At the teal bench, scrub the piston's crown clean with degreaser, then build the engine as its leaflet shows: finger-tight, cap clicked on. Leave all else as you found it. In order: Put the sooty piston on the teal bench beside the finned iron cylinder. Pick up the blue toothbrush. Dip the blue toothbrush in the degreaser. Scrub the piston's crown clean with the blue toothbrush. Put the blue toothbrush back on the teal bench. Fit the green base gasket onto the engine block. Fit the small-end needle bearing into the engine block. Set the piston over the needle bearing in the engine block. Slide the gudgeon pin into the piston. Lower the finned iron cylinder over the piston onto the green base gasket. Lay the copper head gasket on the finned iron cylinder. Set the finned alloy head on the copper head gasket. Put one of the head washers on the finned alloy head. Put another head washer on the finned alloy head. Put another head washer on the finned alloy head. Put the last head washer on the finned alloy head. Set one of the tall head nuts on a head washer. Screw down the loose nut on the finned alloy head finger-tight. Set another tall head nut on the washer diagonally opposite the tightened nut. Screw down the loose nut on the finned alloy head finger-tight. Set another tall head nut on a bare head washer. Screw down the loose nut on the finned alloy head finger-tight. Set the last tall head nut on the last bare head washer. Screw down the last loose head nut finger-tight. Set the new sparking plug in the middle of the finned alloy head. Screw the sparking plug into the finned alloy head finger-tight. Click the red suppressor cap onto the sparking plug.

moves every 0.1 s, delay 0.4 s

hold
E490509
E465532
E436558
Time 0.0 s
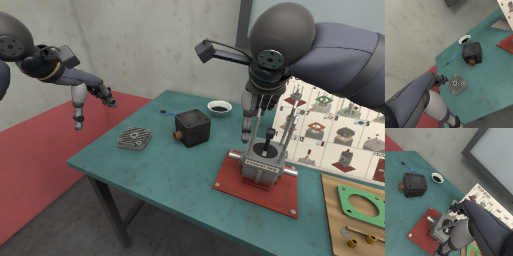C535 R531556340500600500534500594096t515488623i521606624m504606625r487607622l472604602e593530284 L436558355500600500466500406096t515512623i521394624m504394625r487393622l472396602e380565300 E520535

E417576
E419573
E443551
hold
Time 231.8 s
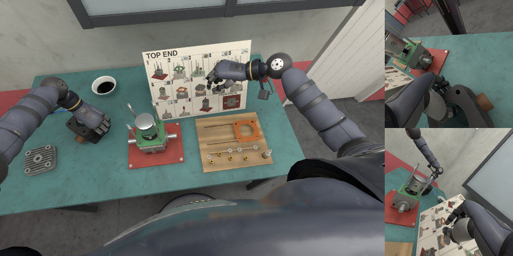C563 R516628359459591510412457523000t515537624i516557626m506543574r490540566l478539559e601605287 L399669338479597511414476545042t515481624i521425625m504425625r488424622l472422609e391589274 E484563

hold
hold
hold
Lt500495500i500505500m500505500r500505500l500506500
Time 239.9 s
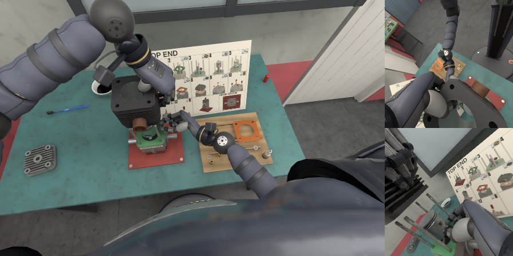C563 R472641328403522487486500599000t515537624i516557626m506543574r490540566l478539559e571626247 L472604327469595506407468516018t521467623i516433626m503436627r488443621l472442609e400571292 E484563

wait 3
R500499498 L501494498
L500494498
L498495498
L497496498499501504500
L497496499
L498495499
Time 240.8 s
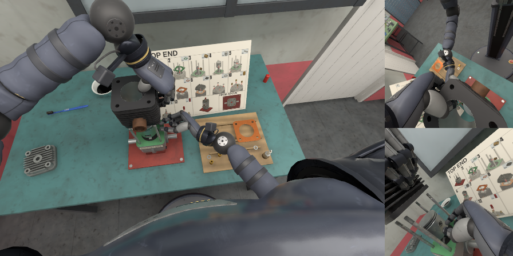C563 R472641327403522487486500599000t515537624i516557626m506543574r490540566l478539559e571626247 L472604327469595506407468516018t521467623i516433626m503436627r488443621l472442609e400571292 E484563

L500494499499501503500
hold
L502493498
hold
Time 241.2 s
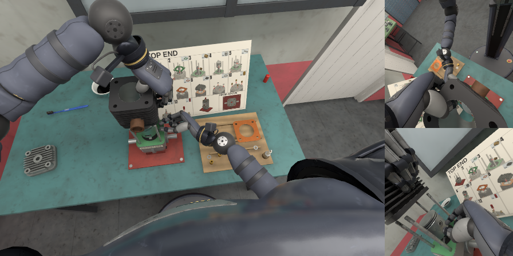C563 R472641327403522487486500599000t515537624i516557626m506543574r490540566l478539559e571626247 L470605328468595506407467517018t521467623i516433626m503436627r488443621l472442609e400571292 E484563

hold
hold
hold
L502492497
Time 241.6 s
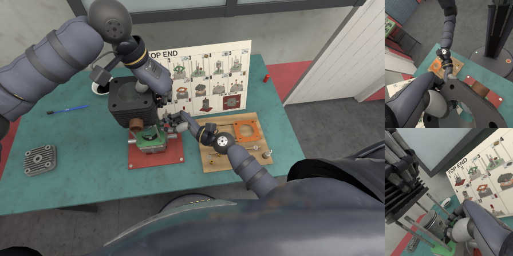C563 R472641327403522487486500599000t515537624i516557626m506543574r490540566l478539559e571626246 L470605328468595506407468518018t521467623i516433626m503436627r488443621l472442609e399571292 E484563

hold
L502492497
L502493498500500504500
hold
hold
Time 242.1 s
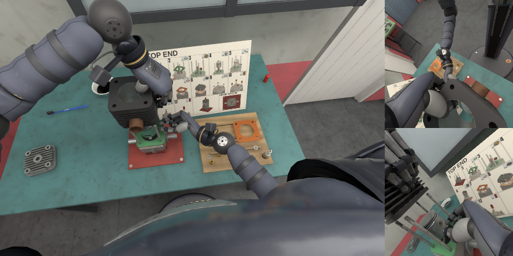C563 R472641327403522487486500599000t515537624i516557626m506543574r490540566l478539559e571626246 L470604327468595506407468519018t521467623i516433626m503436627r488443621l472442609e399571292 E484563

L501494498
L501495498
L501497498499499503500
L502498498
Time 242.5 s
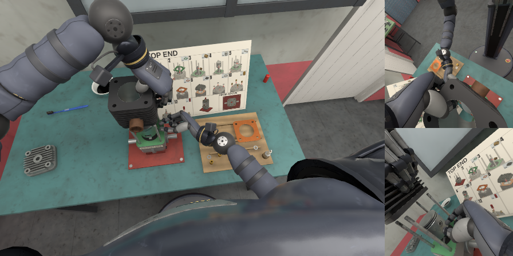C563 R472641327403522487486500599000t515537624i516557626m506543574r490540566l478539559e571626247 L470604327467594506408467518018t521467623i516433626m503436627r488443621l472442609e400571292 E484563

L502499498
L502499499
L501499499499500504500
L501499498
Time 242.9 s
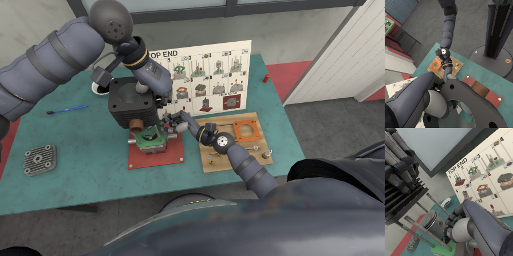C563 R472641327403522487486500599000t515537624i516557626m506543574r490540566l478539559e571626247 L470605327467594505407467518018t521467623i516433626m503436627r488443621l472442609e400571292 E484563

L501500498
L501499498
L500496498
hold
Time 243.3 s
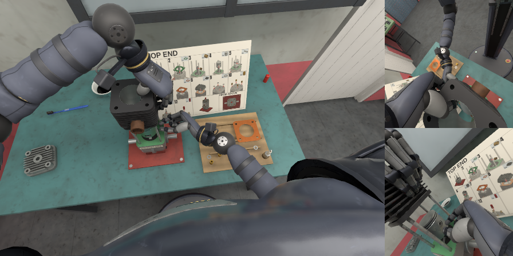C563 R472641327403522487486500599000t515537624i516557626m506543574r490540566l478539559e571626247 L470607327467594505408466518018t521467623i516433626m503436627r488443621l472442609e400572292 E484563

L501494498
hold
hold
hold
R500497499 L501495498
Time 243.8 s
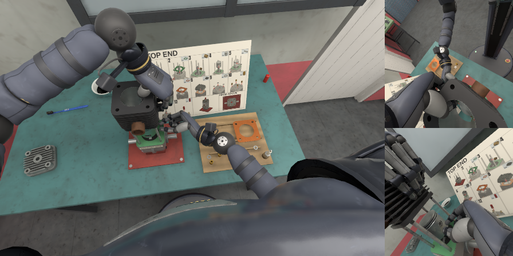C563 R472641327403522487486500599000t515537624i516557626m506543574r490540566l478539559e571626246 L470609327467594505408466518018t521467623i516433626m503436627r488443621l472442609e400573291 E484563

R500496499 L501498498
L501503498
L501507498
R501499498 L500508498
L500507498
L501505498
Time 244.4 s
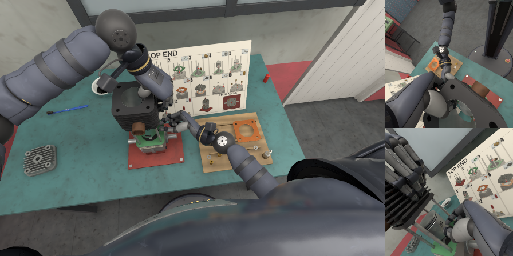C563 R472640328403522487486500599000t515537624i516557626m506543574r490540566l478539559e571626246 L470610327466594505408466518018t521467623i516433626m503436627r488443621l472442609e400573291 E484563

R500499499 L501504498
L500502498
L500502498
L501504498
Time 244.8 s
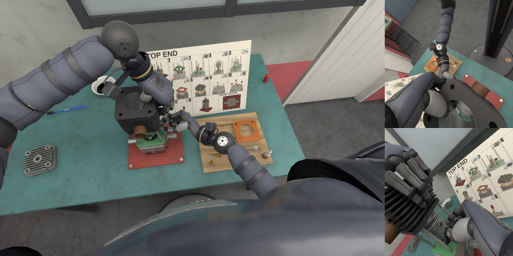C563 R472640327403522487486500599000t515537624i516557626m506543574r490540566l478539559e571626246 L470616327467594505408466518018t521467623i516433626m503436627r488443621l472442609e400576290 E484563

L500506498
L500508498
L500507498
L500504498
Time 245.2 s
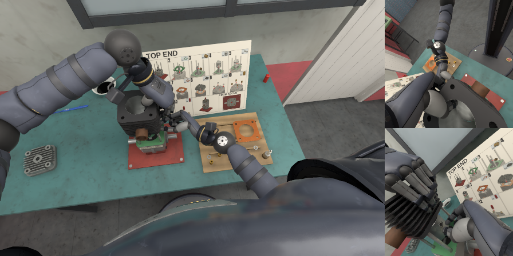C563 R472640327403522487486500599000t515537624i516557626m506543574r490540566l478539559e571626246 L470620327467594505408466518018t521467623i516433626m503436627r488443621l472442609e400578289 E484563

L500501498
hold
hold
hold
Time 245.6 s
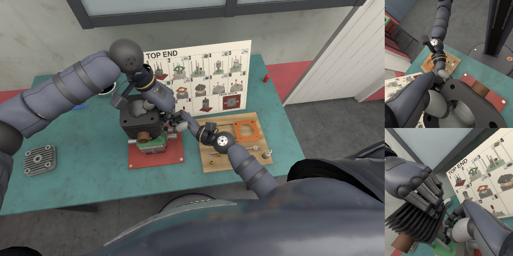C563 R472640328403522487486500599000t515537624i516557626m506543574r490540566l478539559e571626246 L470625327467594505408466518018t521467623i516433626m503436627r488443621l472442609e400580288 E484563

L500499498500500501500t499473488i504525491m502513494r500503499
Lt499490497i502508498m501505498r500501500
L500497498t500501500i499499500m500499500r500499500l500499500
Rt501500500 Lt499502500i499499500m499498500r500498500l500497500
